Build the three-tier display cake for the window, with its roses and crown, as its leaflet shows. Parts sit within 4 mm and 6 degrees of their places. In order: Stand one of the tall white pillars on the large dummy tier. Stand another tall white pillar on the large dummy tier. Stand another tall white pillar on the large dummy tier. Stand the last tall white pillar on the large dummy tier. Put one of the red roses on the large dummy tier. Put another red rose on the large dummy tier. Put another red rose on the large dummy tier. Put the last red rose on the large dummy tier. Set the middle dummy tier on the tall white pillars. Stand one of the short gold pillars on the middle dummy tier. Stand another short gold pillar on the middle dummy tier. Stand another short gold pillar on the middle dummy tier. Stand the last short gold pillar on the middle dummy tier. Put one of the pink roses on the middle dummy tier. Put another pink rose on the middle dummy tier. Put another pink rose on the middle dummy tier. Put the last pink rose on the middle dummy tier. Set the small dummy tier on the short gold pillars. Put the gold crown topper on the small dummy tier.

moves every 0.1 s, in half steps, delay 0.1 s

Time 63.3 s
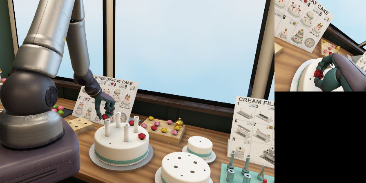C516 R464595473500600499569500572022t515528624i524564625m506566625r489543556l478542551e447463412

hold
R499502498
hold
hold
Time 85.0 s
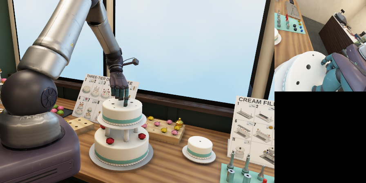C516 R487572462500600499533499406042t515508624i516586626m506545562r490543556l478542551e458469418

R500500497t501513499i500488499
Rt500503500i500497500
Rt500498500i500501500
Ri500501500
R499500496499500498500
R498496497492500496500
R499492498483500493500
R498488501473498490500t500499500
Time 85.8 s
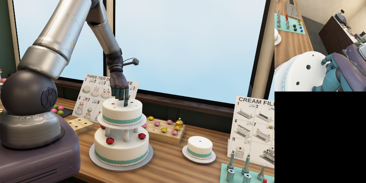C516 R487572462501600498533498406045t515506624i515587625m506545562r490543556l478542551e458469418

R501488502470490489500
R505492504479476491500
R508496504492468496500
R506500501507476503500
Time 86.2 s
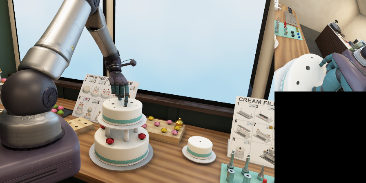C516 R487570462507598484537482409046t515505624i515587625m506545562r490543556l478542551e456474424

R502502496517490507500
R503498493524502513500t500501500
R500492493528504515500
R500492493529504516500
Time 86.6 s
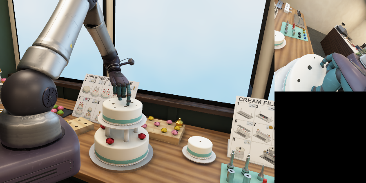C516 R488570462505599491546489412046t515505624i515589625m506545562r490543556l478542551e456470420

R501486492526502513500i501498501e515466452
R498468494511500505500
R498456497496500498500
R497460500m500499504r500499502l500499501
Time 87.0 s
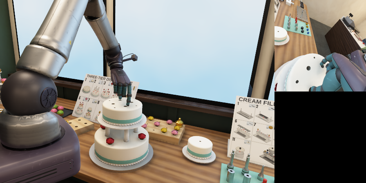C516 R488568462499600504545504411046t515505624i516588626m506545562r490543556l478542551e458465413

Ri499501499m500498507r500498506l501498505
Rm500498507r500499504l500499504
Rm500500506r500497504l500499503
Rm500501505r500498504l500500502
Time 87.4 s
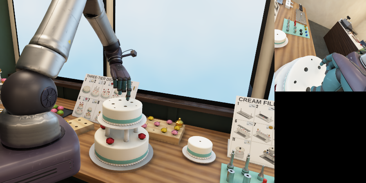C516 R488563462500600501545500411044t515505624i515588625m506543569r490541560l478540555e457464412

hold
Rt500499500i500502500m500500503
Rt500494501i502507501m499502516
Rt500488500i505509501m498515537r500500501l500500501
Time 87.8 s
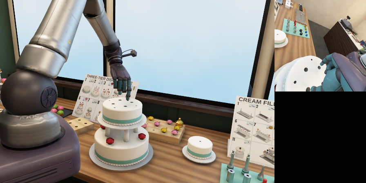C516 R488563462500600501545501411045t515505624i515589625m506543574r490539564l478540557e457464412

Rt500486499i506514499m499547546
Rt500489498i506510498m501558532r500501501l501499502
Rm502540512r500501501l501499502
Rm502522501
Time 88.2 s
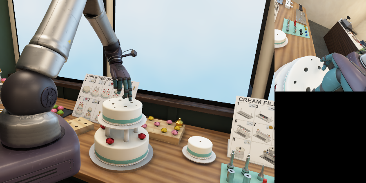C516 R488563462500600501545501411089t515490624i522605625m505585624r490540565l478540558e457464412

Rl500500501
Rm500505500
hold
hold
hold
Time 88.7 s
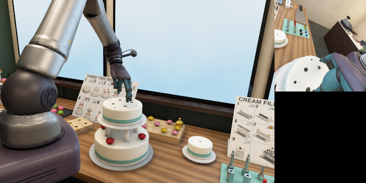C516 R488563462500600501545501411096t515488623i523601626m506606626r490540566l479539559e457464412

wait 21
R477498506500494500500t500516502i501491500m500488500
R450496519500488500500
R414494532500480500500t500513500i500492499m500489499
R391494541500476500500t500508499i500492499m500489500
R378498545500472500500t500510500i500490500m500488500
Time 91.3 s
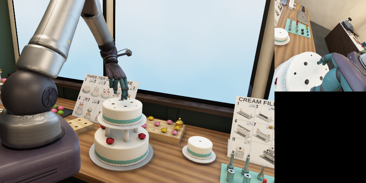C516 R481563465500600500550500413074t515504625i524592626m506594625r490540566l479539559e454464413

R373504549500472500500t500514500i500488500m500488500
R372510547500472500500t500512500i500488500m500488500e458524535
R373514549500472500500t500499500i500500499m500499500
R374522548500472500500t500503499i500497499m500497499r500500499l500500499
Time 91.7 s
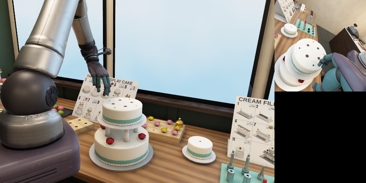C516 R457564475500600500565500424044t515518625i524577626m506578625r490540566l479539559e445468420

R376528547500472500500t500502500i500495500m500495500r499500500l501500500
R378538545501472502500i500496500m500495500r500500501
R381546543501472502500t500503500i500497500m500496500r500500501l500500501
R387560541501474502500t500506499i500498500r500500499l500500499
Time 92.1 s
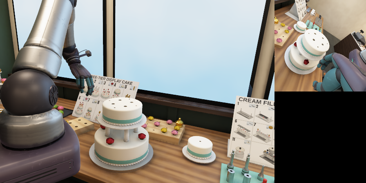C516 R436569484500600500577500436039t515520624i524574625m506574625r490540566l479539559e435475427

R395574538500476500500t500499500i500501500m500500501r500500499l500500501
R407590535500478500500t500505499i500498500m500497499l500500499e447580553
R422602529500482500500t500499500i500499500m500499500r500500501l500500501e452586549
R442614522501486502500i500499500e459588546
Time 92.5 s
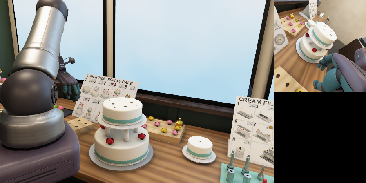C516 R420580491500600499585499447036t515522624i524573625m506573625r490540565l479539559e427485434

R460620513e465588540
R477606506503494500500e475574530
R490584500
R496550498
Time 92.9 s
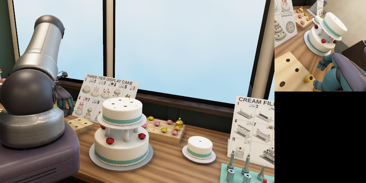C516 R412600494500600499588500452035t515522624i524572625m506572625r490540566l478539560e421499441

R500522497500500500500
hold
hold
R500498497
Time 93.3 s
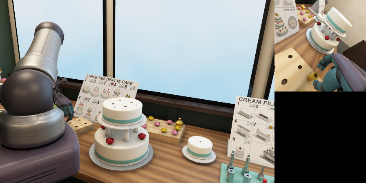C516 R411606494500600500588500453035t515522624i524572625m506572625r490540566l478539560e420503443

hold
R498504497
R498516497
R499526498
R500530497
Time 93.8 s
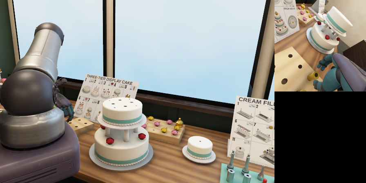C516 R411608494500600500588500453035t515522624i524572625m506572625r490540566l478539560e420504443

R500524497t500510500i500490500m500490500
Rt500502500i500499500m500498500r500500499l500500499
R500506497t500502500i500498500m500497500
Rt500503500i500496500m500495500
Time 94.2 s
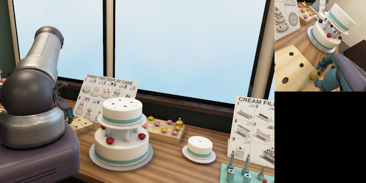C516 R411612494500600500588500453026t515526624i524568625m506567625r490540566l478539560e419507444

Rt500503500i500496500m500495500l501500500
Rt500503500i500495500m500496500r500500501
Ri500499500m500499500
Rt500504499i499498499m500498499r500500499
R500492497t500506498m500497498r500500497l500500498
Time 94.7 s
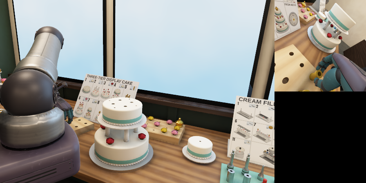C516 R411612494500600500588500453020t515528624i524564625m506563626r490540566l479539559e419507444

R500462497t500505499m500497499
R502428496t500507499i500497500m500496499r500500497l501500497
R510394493t501508499i500496500r500500497
R522374489t501509498i500495499m500495498r500500497l501501497e527418469
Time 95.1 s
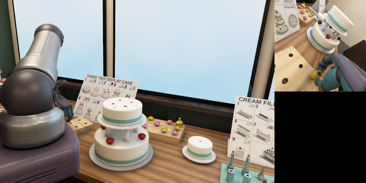C516 R411607494500600500588500453018t515530624i523564625m506562625r490540563l479539557e420503443

R541370485500498500500t501510497i499494498m500494498r500500497e539410462
R558372481m500493498r500500497l500500498e547410456
R576382475500498500500t500511497r500501497l500500498
R585390471500498500500i499494499m499494498l500500498
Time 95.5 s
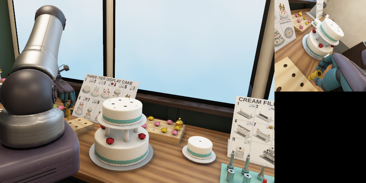C516 R417586492500600500588500453017t515530624i524563625m507562625r490540560l479540554e426488436

R596398469500496500500t501512497l500501498
R602404467t501513496i499493498m499493497r499501499
R608412465500496500500t501514496l500501499
R611418463r500501499l500501499
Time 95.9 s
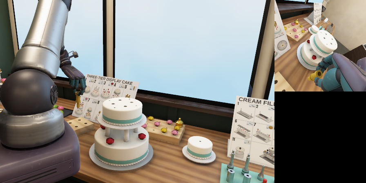C516 R433568488500600500589501455017t515530624i524562626m506561625r490541557l479540552e435473425

R617424461499496498500r500501499
R620430461499496498500r500501499
R623438459499496498500
R625446458500496500500
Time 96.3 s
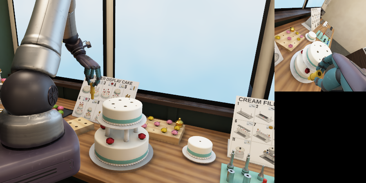C516 R452555481500600500590500457016t515530624i524562625m506561625r490542556l478541551e442463413

R629460457500496500500e539472445
R626476459500496500500
R602504467502496499500
R567524477
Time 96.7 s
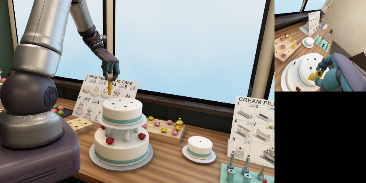C516 R474547475499600500591501459016t515530624i524562625m506561625r490542556l478541551e449457403

R534526486
hold
hold
hold
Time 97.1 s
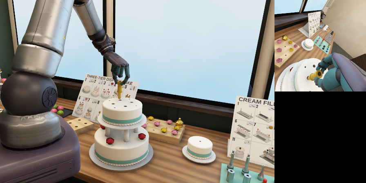C516 R483551472500600500592500460016t515530624i524562625m506561625r490542556l478541551e451457402

hold
R500506497
R502514496
R502526496
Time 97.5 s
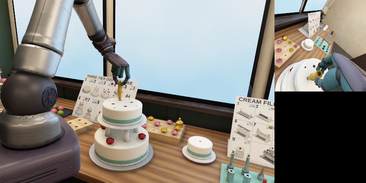C516 R483552472500600501592500460016t515530624i524562625m506561625r490542556l478541551e451457402

R502532496
R500540497
R500540497
R499530496
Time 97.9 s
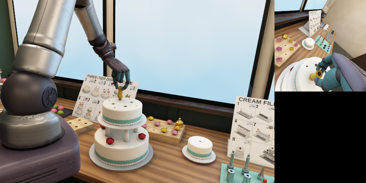C516 R484558472500600500592500460016t515530624i524562625m506561625r490542556l478541551e452458405

hold
hold
hold
hold
Rt500507498i500497499m500497499
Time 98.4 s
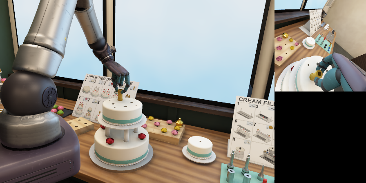C516 R483560472500600501592500460016t515530624i524562625m506561625r490542556l478541551e452459406

Rt500501500i500500501m500499500
Rt500498500i500502500m500502500
Rt500496500i500504500m500504500
Rt500495500i500507500m500509500r500499502l500499501
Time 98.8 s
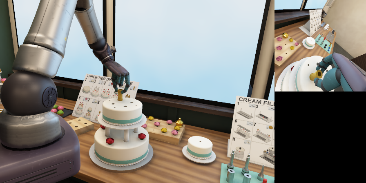C516 R483560472500600501592500460020t515528624i524564626m506562625r490542556l478541551e452459406

Rt500495500r500497503l500498505
Rt500498500i500503500m500504500r500499506l500499504
Rr500499504
R499490498r500500503l501499504
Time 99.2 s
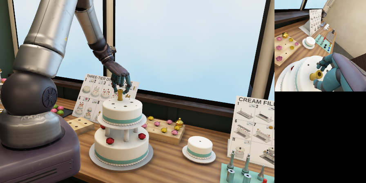C516 R484561472500600501592500460031t515523624i524570626m506570625r490540561l478540555e452460406

R499478498m501500500r500500502l501499504
R488462501500498500500t500498500i500503500m501502500r500500502
R470448509500496500500r500500502l500500502
R441456520500494500500m500502500r500500502
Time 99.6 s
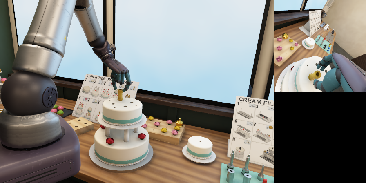C516 R483557472500600500592500461033t515523624i524571626m507571625r490540564l479539559e452459405

R407484532500492500500r500500502
R387518539500490500500
R380542542500490500500
R381556543500490500500e472538564
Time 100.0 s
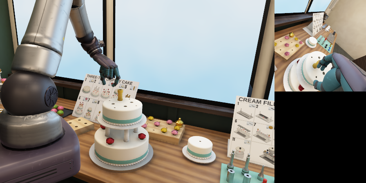C516 R467555478500600500594500465036t515522624i524573626m506572625r490540566l478539560e448459407

R384564541500490500500
R386568540500490500500
R387572539500490500500
R389574537500490500500
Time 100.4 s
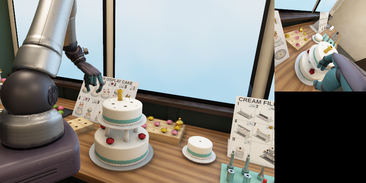C516 R447566486500600500596500471036t515522624i524573626m506572625r490540566l478539560e442466418

R389576537501490502500
R391578536501490502500
R393580537501490502500
R395582536500490500500e441586555
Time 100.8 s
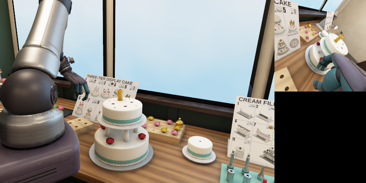C516 R429579493500600500597500476036t515522624i524573626m506572625r490540566l478539560e433477429

R395582536500490500500e440594550
R398584536501490502500e437598545
R400588535503490500500e432604539
R413582530503492500500
